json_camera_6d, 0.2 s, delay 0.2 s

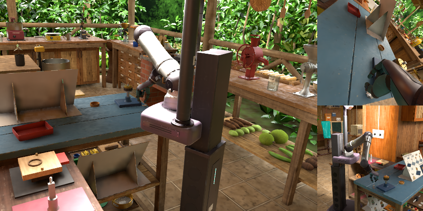R -101 -27 1775, -5 94 33, -100 -3 -7, 4, tips 16 33 122, 16 61 124, 6 43 72, -10 40 65, -21 39 58. Base. Camera 626, 5 -94 -34
{"arm": {"position": [-0.101, -0.027, 1.775], "rotation": [0.057, 0.334, -0.941, -0.997, -0.026, -0.070], "gripper": 0.004, "thumb": [0.016, 0.033, 0.122], "index": [0.016, 0.061, 0.124], "middle": [0.006, 0.043, 0.072], "ring": [-0.010, 0.040, 0.065], "little": [-0.021, 0.039, 0.058]}, "base": [0.000, 0.000, 0.000]}

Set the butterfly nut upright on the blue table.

{"arm": {"position": [-0.081, -0.040, 1.811], "rotation": [-0.239, 0.316, -0.918, -0.970, -0.121, 0.211], "gripper": 0.011, "thumb": [0.015, 0.028, 0.124], "index": [0.015, 0.066, 0.125], "middle": [0.006, 0.043, 0.074], "ring": [-0.010, 0.040, 0.066], "little": [-0.020, 0.039, 0.059]}, "base": [0.000, 0.000, 0.000]}
